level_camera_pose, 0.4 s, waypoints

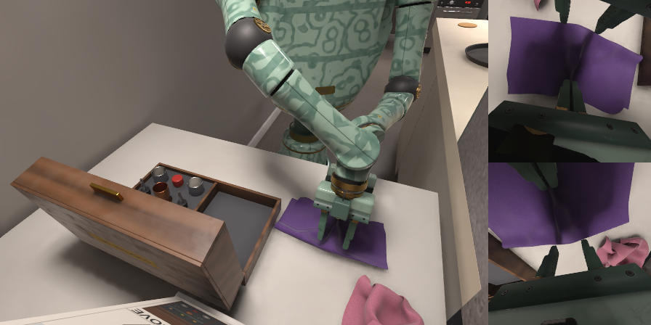R 174 533 363, -13 95 -28, 89 -2 -46, 45. L 217 567 455, -24 86 -45, -89 -1 46, 2. Base. Camera 584, -3 64 77, 100 5 0
R543633341487595472589498454045 L554642364476586455411499546002 B500500500

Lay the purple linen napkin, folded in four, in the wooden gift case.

L554638362476586456411499547002
